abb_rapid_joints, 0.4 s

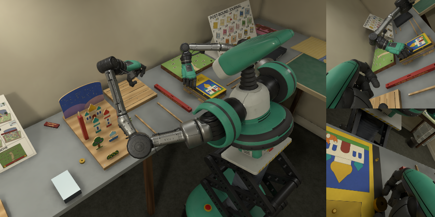R joints 106 30 -89 80 126 -98 -101, 491 -74 33, -1 1 -100, -90 44 1, 20, tips 16 23 106, 17 71 108, 7 44 74, -10 40 66, -21 39 59. L joints 80 64 -20 94 121 -99 -37, 481 287 261, 6 -26 -96, -23 94 -26, 17, tips 17 -24 106, 17 -69 108, 7 -43 74, -10 -40 66, -21 -39 59. Torso joints 127. Base. Camera -327 832 992, 56 -47 -68, -65 -76 0
T_ROB_R: MoveAbsJ [106.1,30.1,-89.5,80.4,126.2,-98.0,-100.7], vmax, fine, tool0;
T_ROB_R: g_MoveTo 19.5;
T_ROB_R: Set_thumb [16.3,22.7,106.1];
T_ROB_R: Set_index [17.0,70.9,107.5];
T_ROB_R: Set_middle [6.6,43.6,73.8];
T_ROB_R: Set_ring [-10.1,40.0,66.1];
T_ROB_R: Set_little [-21.5,39.1,59.4];
T_ROB_L: MoveAbsJ [79.9,63.9,-19.8,93.6,120.7,-98.9,-37.3], vmax, fine, tool0;
T_ROB_L: g_MoveTo 16.9;
T_ROB_L: Set_thumb [16.6,-24.3,106.5];
T_ROB_L: Set_index [17.2,-69.4,107.8];
T_ROB_L: Set_middle [6.5,-43.1,74.2];
T_ROB_L: Set_ring [-9.9,-40.4,66.1];
T_ROB_L: Set_little [-21.1,-39.5,59.2];
Set_torso [127.5];
Set_base [0.0,0.0,0.0];

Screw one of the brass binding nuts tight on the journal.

T_ROB_R: MoveAbsJ [106.2,29.6,-89.6,80.0,125.8,-98.8,-101.2], vmax, fine, tool0;
T_ROB_R: g_MoveTo 15.8;
T_ROB_R: Set_thumb [17.3,26.2,106.1];
T_ROB_R: Set_index [17.0,67.4,107.5];
T_ROB_R: Set_middle [6.6,43.6,73.9];
T_ROB_R: Set_ring [-10.2,39.9,66.1];
T_ROB_R: Set_little [-21.3,39.3,59.6];
T_ROB_L: Set_thumb [16.6,-24.3,107.0];
T_ROB_L: Set_index [17.5,-69.7,108.1];
T_ROB_L: Set_middle [6.6,-43.4,73.4];
T_ROB_L: Set_ring [-9.9,-40.5,66.3];
T_ROB_L: Set_little [-21.6,-39.5,58.5];
